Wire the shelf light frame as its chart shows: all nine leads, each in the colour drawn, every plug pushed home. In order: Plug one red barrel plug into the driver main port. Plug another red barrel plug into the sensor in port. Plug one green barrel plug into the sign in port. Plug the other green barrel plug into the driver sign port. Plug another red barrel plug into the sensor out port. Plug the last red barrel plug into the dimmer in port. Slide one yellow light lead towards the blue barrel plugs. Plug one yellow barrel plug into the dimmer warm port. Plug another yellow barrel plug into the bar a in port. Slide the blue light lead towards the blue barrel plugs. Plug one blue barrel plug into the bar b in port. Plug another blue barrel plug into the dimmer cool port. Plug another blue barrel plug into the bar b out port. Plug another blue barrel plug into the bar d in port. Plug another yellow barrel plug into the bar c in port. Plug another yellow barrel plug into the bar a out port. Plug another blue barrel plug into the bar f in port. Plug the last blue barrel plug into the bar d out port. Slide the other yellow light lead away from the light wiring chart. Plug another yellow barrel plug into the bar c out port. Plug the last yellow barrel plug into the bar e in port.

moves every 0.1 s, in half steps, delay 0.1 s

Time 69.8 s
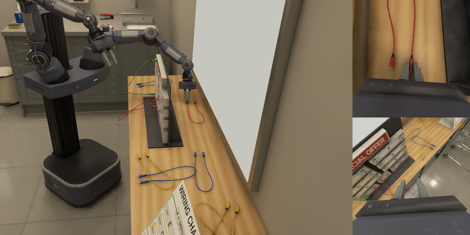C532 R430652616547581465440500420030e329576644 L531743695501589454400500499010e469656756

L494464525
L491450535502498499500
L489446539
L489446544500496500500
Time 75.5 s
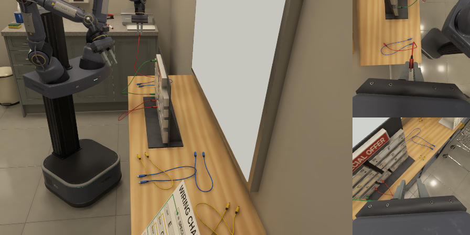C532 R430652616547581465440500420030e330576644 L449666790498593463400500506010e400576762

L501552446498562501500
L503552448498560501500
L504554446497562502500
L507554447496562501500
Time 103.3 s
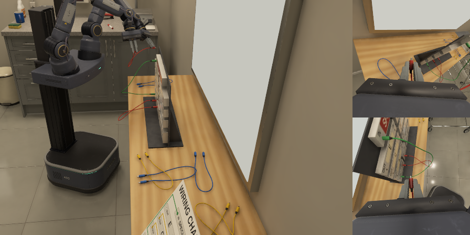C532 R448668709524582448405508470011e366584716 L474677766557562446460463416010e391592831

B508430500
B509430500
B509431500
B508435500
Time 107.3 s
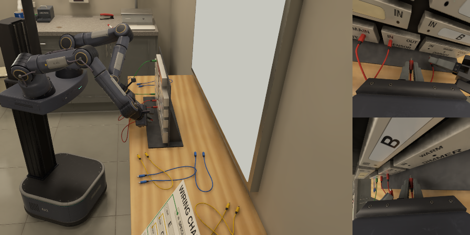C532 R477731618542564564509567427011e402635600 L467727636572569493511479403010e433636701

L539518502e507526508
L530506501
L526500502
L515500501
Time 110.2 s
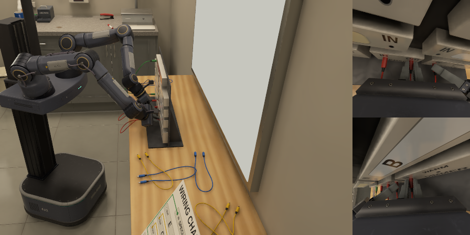C532 R486732620551560562510567427011e403641600 L483731639562578491511480403011e435640707

hold
R508494499 L511496501501500496500
R504496499499502498500 L504496501
R500496500500500500500 L499498498499500498500
R496498499 L495498497
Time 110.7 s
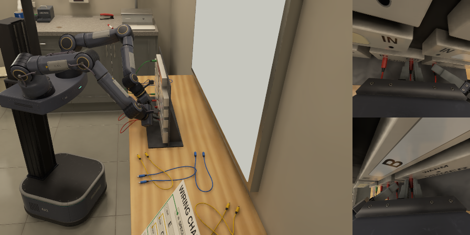C532 R486732620551560562510567427011e403640600 L483730639562578491511480403010e435639707

L495498497500500500500
hold
hold
hold
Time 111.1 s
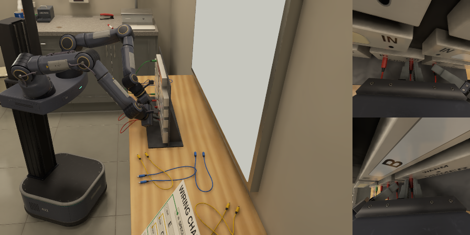C532 R486732620551560562510567427011e403640600 L483730639562578491511480403010e435639706

hold
R496498499
R493498498
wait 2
R493498498501498502519 L493498498500500500519
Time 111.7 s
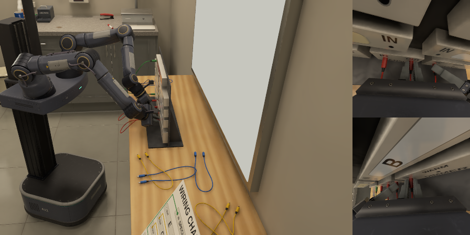C532 R486732620551560562510567427011e403640600 L483731639562578491511480403010e435639707

hold
R493498498500500500500
hold
hold
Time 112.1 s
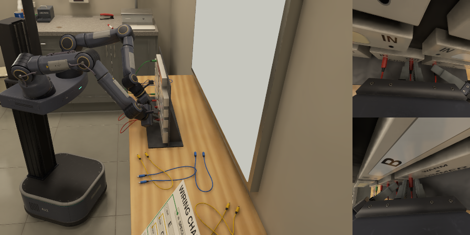C532 R485732620551560562510567427027e403639600 L483731639562578492511480403011e435639706

hold
R491496497 L492494501
R474488490498500501500 L475486502e499492509
R460478479491500499500 L461476502e496484508
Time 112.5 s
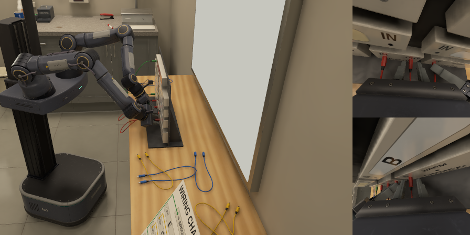C532 R485731620551560562510567427030e403639600 L482730638562578491511480403029e435639706

R451470472484500497500 L453470503503500501500e494476502
R440462463474496498500 L442456502506500500500e490464495
R425450451461492498500 L425444501511500501500e484452490
R426446448456482502500 L410444496511500501500e481452481
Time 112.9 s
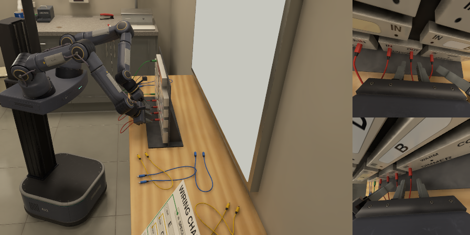C532 R475726614551566555511559420030e398626599 L473724638562578493511482402029e433633707

R448452458463466508500 L404454483507500502500e481464468
R471466469471462514500 L417470477504498501500e486478463
R485480480481470513500 L441484479
R492490490490482508500 L467494488
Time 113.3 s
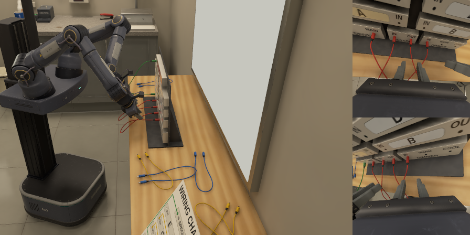C532 R463716604539581544527536411030e393612605 L454714635561579497511487401029e429625702

L485498494
R498496501
L498498501
hold
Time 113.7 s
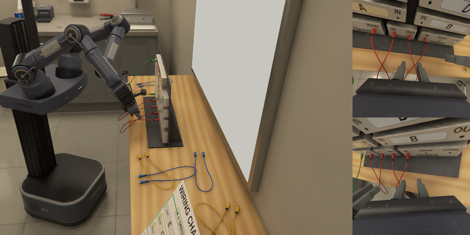C532 R463715603533584544533533412030e393613607 L450713633561579498512488401029e429624699

hold
hold
R501500504
hold
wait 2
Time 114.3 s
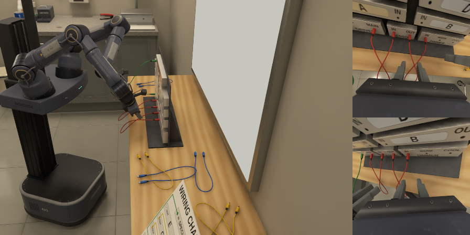C532 R463715603533584544533533412030e393613607 L450713634561579498512488401029e429624699

hold
B502497501
B506491502
B511484503
R499500496 B516477505
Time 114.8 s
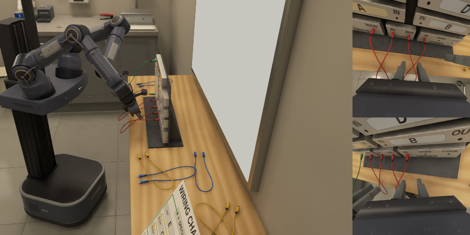C532 R464715602533584544533533412030e394613605 L451713632561579498512488402029e429624697

B520470506
B523465507
B527460509
B531455510
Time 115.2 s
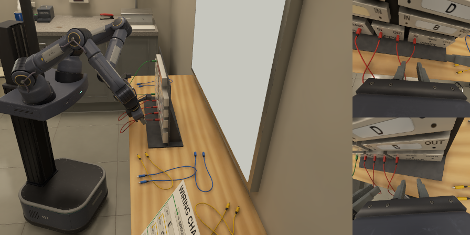C532 R470715589532584544535533412030e399613593 L456713619561579499514488402029e433624685

B533452511
B536448511
B538444512
B539443512
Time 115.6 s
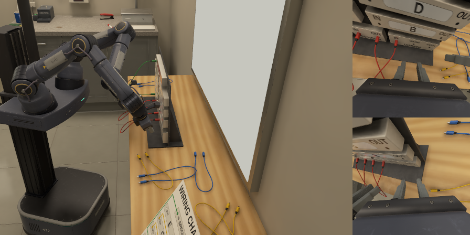C532 R480715569530584545538533414030e409613571 L465713598561579501517488402029e440624665

B540442513
B541440513
B541440513
B540442512
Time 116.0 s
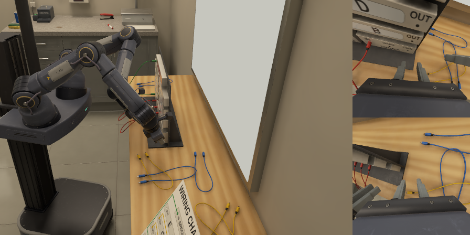C532 R493715545529584547541533415030e422613546 L477713574561579503521488403029e449624640

B539443512
B538445512
B536448512
B532453510
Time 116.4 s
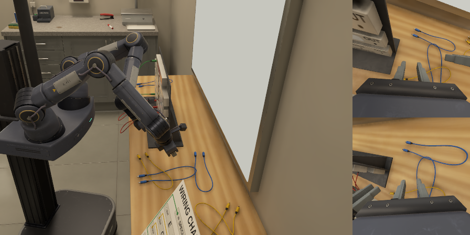C532 R507715523527584548544533417030e435613521 L489713552561579506524488404029e459624616

B530456510
B527461509
B522467507
B518473505
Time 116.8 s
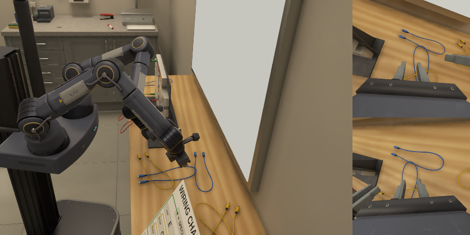C532 R516715509526584548546533418030e446613502 L498713537561579507527488404029e467624599

B514479504
B510485504
B505492502
hold
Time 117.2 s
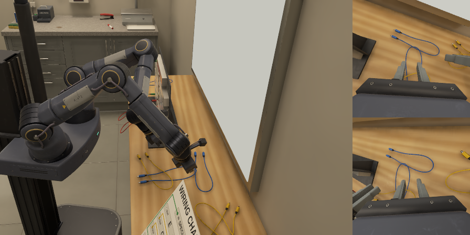C532 R522715501525584549548533419030e452613493 L503713528561579508528488405029e471624590

hold
hold
hold
hold
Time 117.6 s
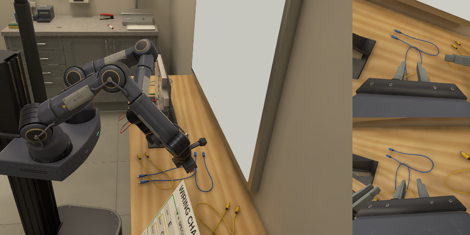C532 R522715501525584549548533419030e452613492 L503713528561579508528488405029e472624589

hold
hold
R499502492494492503500 L503500504
R502508484488482504500 L505500507
R506516473481470507500 L510500513
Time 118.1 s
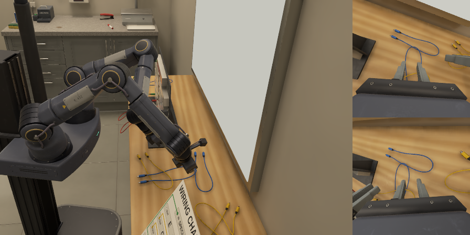C532 R522715500523585548549532419030e453613493 L504713529561579508528488405029e472624589

R509522462475462508500 L514502516
R510526456469456507500 L519504517500502500500
R510528454466454505500 L519502521
R510528454466454503500 L519502521
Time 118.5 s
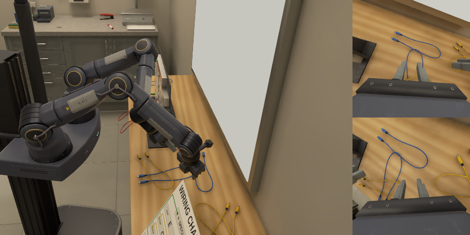C532 R524720492508593536568521430030e457623495 L507714532561579508528488405029e472624592

R509526452466456501500 L519502519
R509524452465460499500 L514502516
R510522458469464496500 L510502513
R506516469477472495500e505526523 L507500509
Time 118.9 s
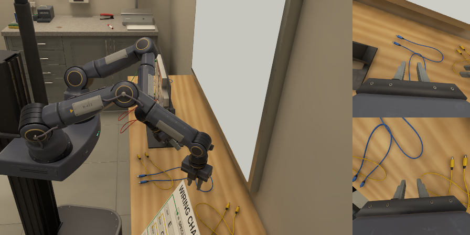C532 R526726482498599512588507452030e461632499 L511715536561579507527488405029e471624596

R503512479485482496500e503520520 L505500505
R501504492493492497500 L503498504
hold
R498498498500500500500
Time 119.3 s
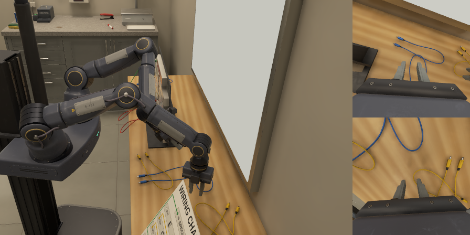C532 R528729478500600500594500465030e461636502 L513715537561579507527488405029e471624597

hold
hold
hold
R497514494
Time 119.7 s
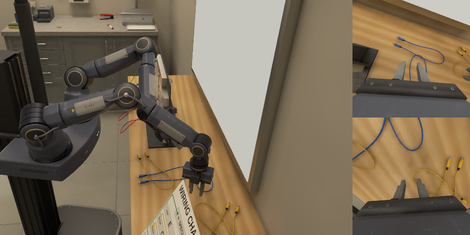C532 R528729477500600500594500466030e461636502 L513715537561579507528488405029e471624597

R498530488
R499544482
R499548482
R498544486
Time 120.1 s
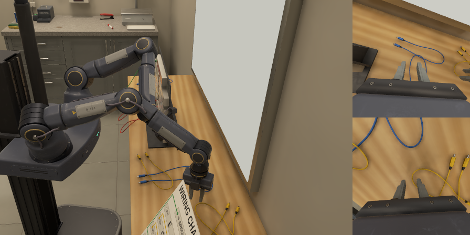C532 R528736474500600500594500465030e463640500 L513715537561579507528488405029e471624597

R499530494
R500522500
R498520502500500498470
R498512500 L498500500
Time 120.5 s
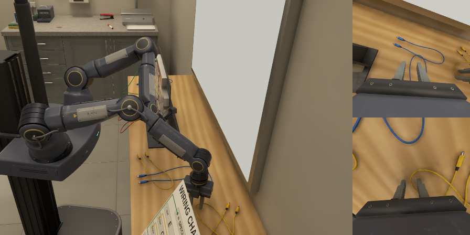C532 R528743473500600500594500466030e464646498 L513715537561579507528488405029e471624597

hold
hold
hold
hold
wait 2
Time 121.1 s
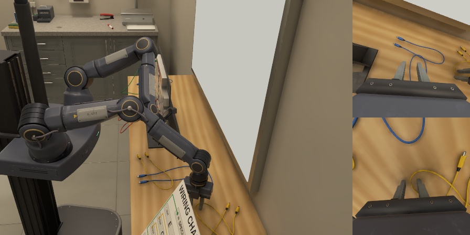C532 R528744473500600500594500465030e464647498 L513715537561579507528488405029e471624597

hold
hold
hold
hold
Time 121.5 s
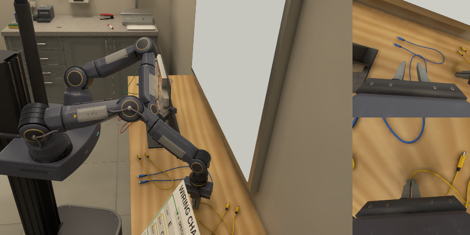C532 R528744473500600500594500465003e464647498 L513715537561579507528488405029e471624597

R498496500
R496478503
R495452505
R492430503
R492420501
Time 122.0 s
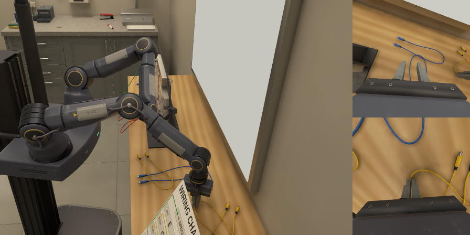C532 R528739474501600500594500465003e463643500 L513715537561579508528488405029e471624597

R492414497
R489406494
R488394486
R487384480
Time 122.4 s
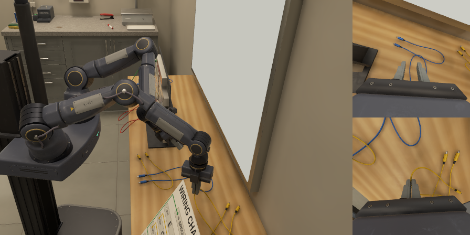C532 R527721473501600500594499465003e460631502 L513715537561579507528488405029e471624597

R483382478e478450499
R479378479e475448498
R473378480e471446492
R466374477
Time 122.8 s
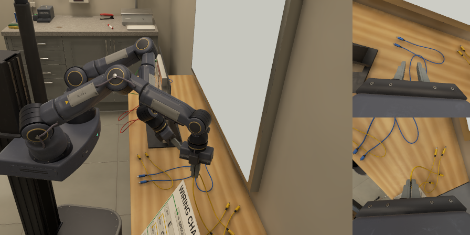C532 R524696469501600500594499465003e454618502 L513715537561579508528488405029e471624597

R462380475e471456498
R463390479
R472418486
R480442489
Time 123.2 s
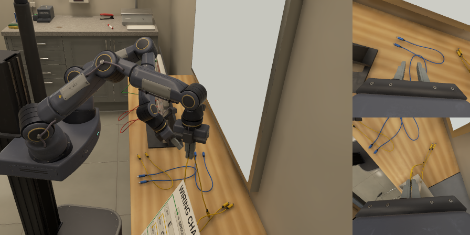C532 R516671464501600500594499465003e447606501 L513715537561579507528488405029e471624597

R489474496
R496490499
R498498500
hold
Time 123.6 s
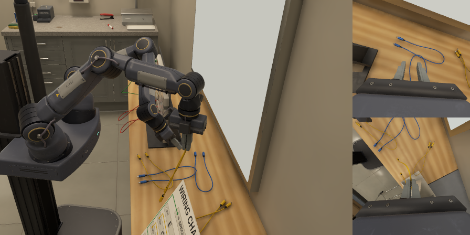C532 R514663462500600500594500466003e445603500 L513715537561579507528488405029e471624597

hold
hold
hold
hold
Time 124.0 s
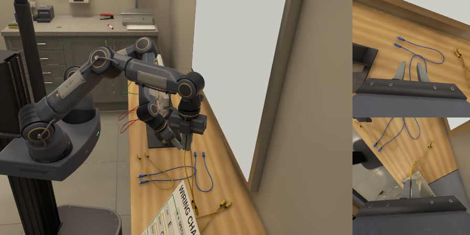C532 R514663462500600500594500466003e445603500 L513715537561579507528488405029e471624597

hold
hold
hold
hold
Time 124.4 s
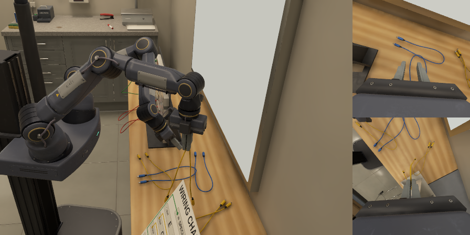C532 R514664462500600500594500465003e445603500 L513715537561579507528488405029e471624597

hold
hold
hold
hold
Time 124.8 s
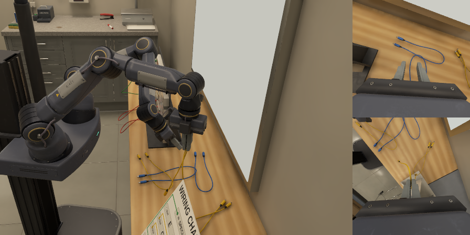C532 R514664462500600500594500466003e445603500 L513715537561579507528488405029e471624597

hold
hold
hold
hold
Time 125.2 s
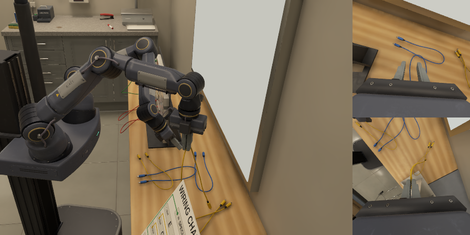C532 R514664462500600500594500465003e445603500 L513715537561579507528488405029e471624597

hold
hold
hold
hold
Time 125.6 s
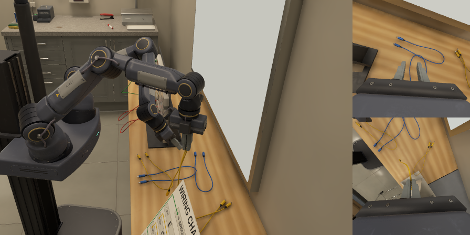C532 R514664462500600500594500465003e445603500 L513715537561579507528488405029e471624597

hold
hold
hold
hold
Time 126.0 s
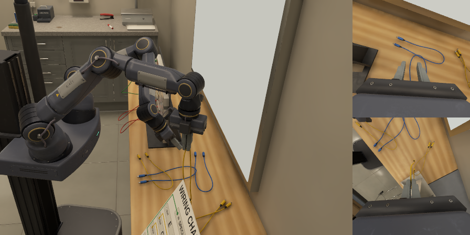C532 R514664462500600500594500466003e445603500 L513715537561579507528488405029e471624597

hold
hold
hold
hold
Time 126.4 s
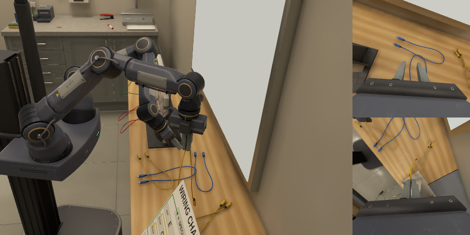C532 R514664462500600500594500465003e445603500 L513715537561579507528488405029e471624597

hold
hold
hold
hold
